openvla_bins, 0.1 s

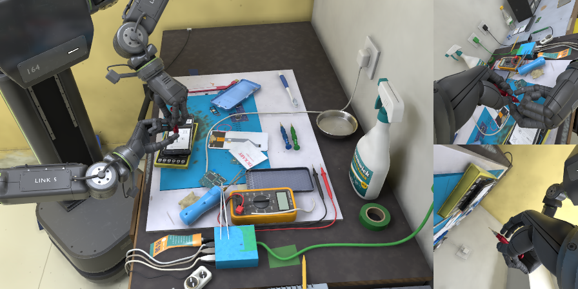R -103 -30 893, 96 -28 9, -27 -70 66, 18, tips 13 25 103, 20 55 105, 5 56 104, -8 34 54, -18 33 49. L -102 -53 871, 6 75 66, -84 -32 44, 3, tips 9 -31 104, 19 -42 104, 6 -51 105, -9 -36 47, -18 -35 43. Camera 707, -5 -72 -69

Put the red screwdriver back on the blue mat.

128 128 128 128 128 128 82 128 128 128 128 128 128 128 128 128 128 128 128 127 128 128 128 128 128 128 128 128 0 128 128 128 128 128 128 128 128 128 128 128 128 128 128 128
